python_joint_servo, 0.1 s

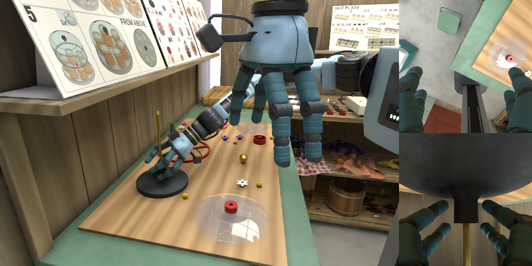R joints 77 64 -98 95 -148 26 152, 647 -319 65, 81 11 -57, -14 99 0, 44, tips 19 -30 131, 19 30 131, -19 30 131, -19 -30 131. L joints 124 16 -105 68 -59 98 -41, 516 77 316, 0 0 -100, 0 -100 0, 112, tips 19 66 131, 19 -66 131, -19 -66 131, -19 66 131. Torso joints 647. Base. Camera 672 341 427, -23 -90 -36, -97 25 -1
right.servo_j([1.341, 1.125, -1.717, 1.659, -2.583, 0.459, 2.646])
right.gripper.move(0.044)
right.move_thumb(0.019, -0.030, 0.131)
right.move_index(0.019, 0.030, 0.131)
right.move_middle(-0.019, 0.030, 0.131)
right.move_ring(-0.019, -0.030, 0.131)
left.servo_j([2.160, 0.287, -1.835, 1.178, -1.022, 1.714, -0.715])
left.gripper.move(0.112)
left.move_thumb(0.019, 0.066, 0.131)
left.move_index(0.019, -0.066, 0.131)
left.move_middle(-0.019, -0.066, 0.131)
left.move_ring(-0.019, 0.066, 0.131)
torso.move(0.647)
base.move(0.000, 0.000, 0.000)

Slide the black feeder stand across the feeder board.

right.servo_j([1.314, 1.108, -1.685, 1.635, -2.576, 0.461, 2.627])
right.move_middle(-0.019, 0.031, 0.131)
right.move_ring(-0.019, -0.031, 0.131)
left.servo_j([2.159, 0.288, -1.836, 1.182, -1.022, 1.712, -0.714])
torso.move(0.648)
